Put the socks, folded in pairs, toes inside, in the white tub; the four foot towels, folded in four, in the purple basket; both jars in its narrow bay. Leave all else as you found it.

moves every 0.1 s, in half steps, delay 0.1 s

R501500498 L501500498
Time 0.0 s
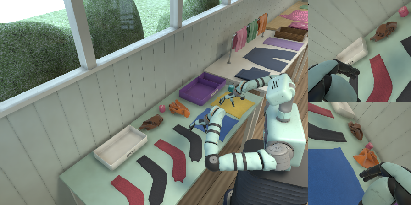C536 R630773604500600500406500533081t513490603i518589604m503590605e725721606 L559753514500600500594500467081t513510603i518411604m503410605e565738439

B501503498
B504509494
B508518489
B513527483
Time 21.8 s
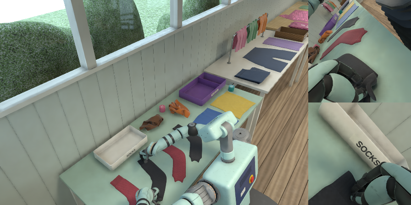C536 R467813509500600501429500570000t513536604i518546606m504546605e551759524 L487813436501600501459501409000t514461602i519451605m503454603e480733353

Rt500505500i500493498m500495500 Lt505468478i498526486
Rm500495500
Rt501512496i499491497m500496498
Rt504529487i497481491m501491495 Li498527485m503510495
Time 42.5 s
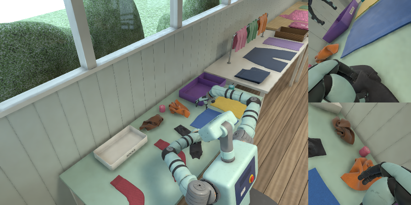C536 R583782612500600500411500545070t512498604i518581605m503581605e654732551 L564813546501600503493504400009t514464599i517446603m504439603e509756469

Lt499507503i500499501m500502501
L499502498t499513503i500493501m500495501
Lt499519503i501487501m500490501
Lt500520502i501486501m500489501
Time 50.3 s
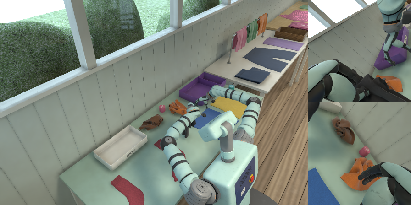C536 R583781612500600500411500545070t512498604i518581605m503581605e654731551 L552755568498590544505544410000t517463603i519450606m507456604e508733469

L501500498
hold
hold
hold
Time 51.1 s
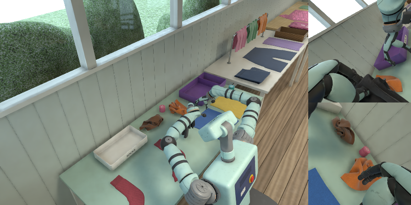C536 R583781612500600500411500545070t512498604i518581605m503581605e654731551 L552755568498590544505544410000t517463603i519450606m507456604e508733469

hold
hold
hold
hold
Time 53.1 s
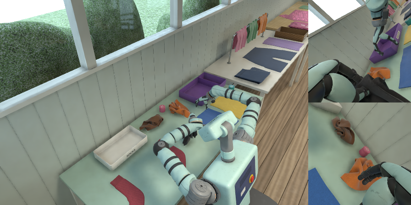C536 R583781612500600500411500545070t512498604i518581605m503581605e654731551 L554766550498591542506542410000t517463603i519450606m507456604e498737464

L504542451494500502500
L504542451494500500500
L504542453494500500500e485512491
L504542453494500500500
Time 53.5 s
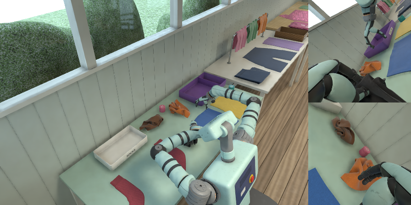C536 R583781612500600500411500545070t512498604i518581605m503581605e654731551 L555775539498592538506538408000t517463603i519450606m507456604e494741461

L505540455494500500500
L503538456494500500500
L503538456494500500500
L505536455
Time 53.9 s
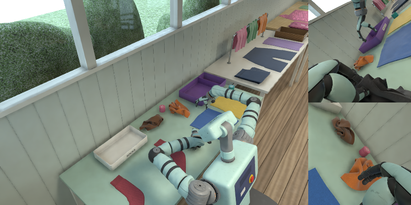C536 R583781612500600500411500545070t512498604i518581605m503581605e654732551 L556784530498594535506535406000t517463603i519450606m507456604e491745460

L505534455496500501500
L503536456494500500500
L503534458494500500500e494512493
L503534458494500500500
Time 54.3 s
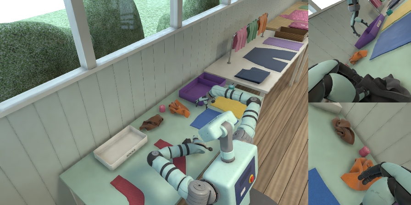C536 R583781612500600500411500545070t512498604i518581605m503581605e654732551 L556792520498595531506531405000t517463603i519450606m507456604e489750458

L504534460494500500500
L504532460494500500500
L503530462494500500500
L503530464492500500500
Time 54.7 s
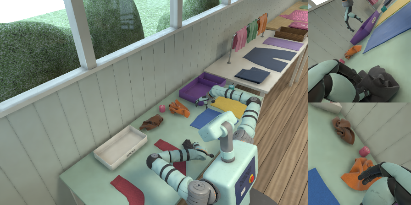C536 R583781612500600500411500545070t512498604i518581605m503581605e654732551 L557800512499596527506527404000t517463603i519450606m507456604e488754456

L504530466492500500500
L503528470492498500500
L503526472490500501500
L504524474490500501500e500506500
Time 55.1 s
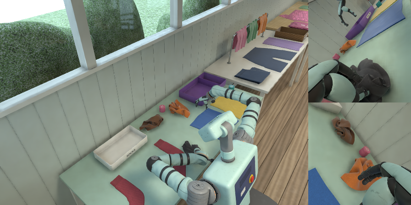C536 R583781612500600500411500545070t512498604i518581605m503581605e654732551 L558805505499598522507522403000t517463603i519450606m507456604e488758455

L502514483494500500500
L500504494
hold
hold
hold
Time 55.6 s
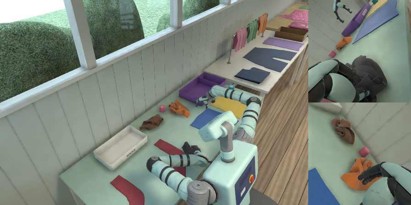C536 R583781612500600500411500545070t512498604i518581605m503581605e654732551 L558809502499598517507517402000t517463603i519450606m507456604e488759455

hold
Lt502469480i497528485m498510494
Lt499483491i498517492m498505497
Lt496502500i499504498m497497500
Lt495509501i498499499m497493501
Lt495509501i497498499m498492501
Lt496508502m498493502
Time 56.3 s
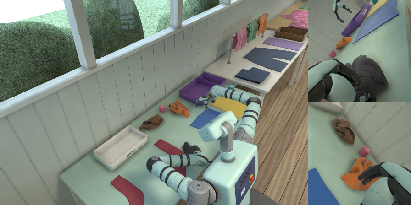C536 R583781612500600500411500545070t512498604i518581605m503581605e654732551 L558809502499598517507517402005t514469604i518450605m504452604e488759455

Lt498504501m499497501
Lt500500501m500501500
Lt501503500i500496501m501497500
hold
hold
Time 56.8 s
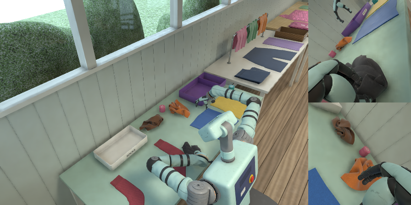C536 R583781612500600500411500545070t512498604i518581605m503581605e654732551 L558809502499598517507517402016t512475605i517447605m504447606e488759455

hold
hold
hold
Lt500504500i500496500m500496500
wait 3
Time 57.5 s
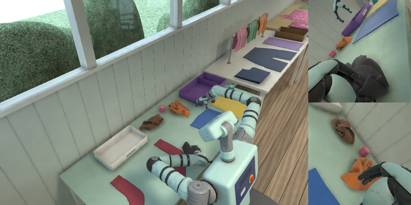C536 R583781612500600500411500545070t512498604i518581605m503581605e654732551 L558809502499598517507517402027t513480605i517441606m504441606e488759455

hold
hold
hold
hold
Lt500502500i500497500m500497500
L499498498
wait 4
Lt500502500i500499500m500499500
hold
L501498496
hold
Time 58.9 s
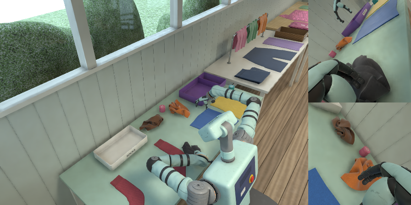C536 R583781612500600500411500545070t512498604i518581605m503581605e654732551 L558808502499598517507517402034t512484605i517437606m504437606e488759455

L499500498
hold
L501490502t500501500i500499500
L502472508496498499500
L503462518492496500500m500499500
